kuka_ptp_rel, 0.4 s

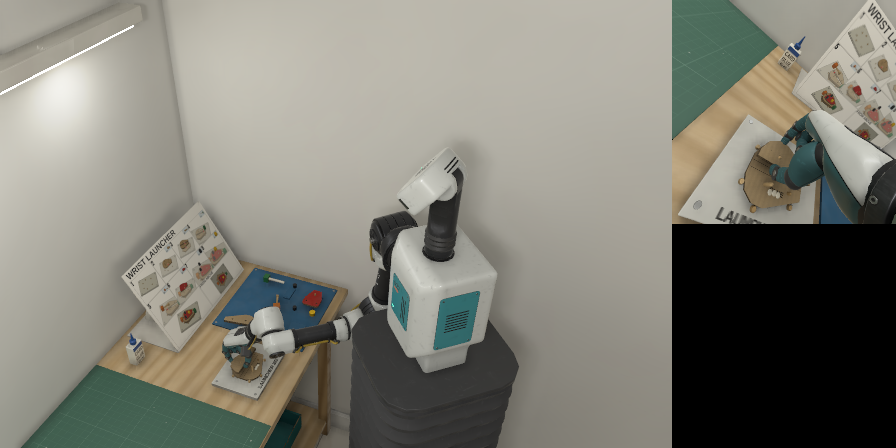R joints -5 10 100 -17 -67 47, 404 -353 38, 1 -1 -100, 75 -66 2, 22, tips 16 21 124, 15 70 125, 7 45 62, -10 43 56, -22 42 51. Torso joints 453. Base. Camera 533 901 1450, -26 -76 -59, -95 32 1

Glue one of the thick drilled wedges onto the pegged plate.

PTP_REL {A1 -0.13, A2 -0.26, A3 -1.73, A4 -0.51, A5 1.77, A6 0.59}
GRIP(6.9)
SET_thumb({thumb_x -0.9, thumb_y -6.9, thumb_z 1.7})
SET_index({index_x -1.0, index_y 6.3, index_z 1.8})
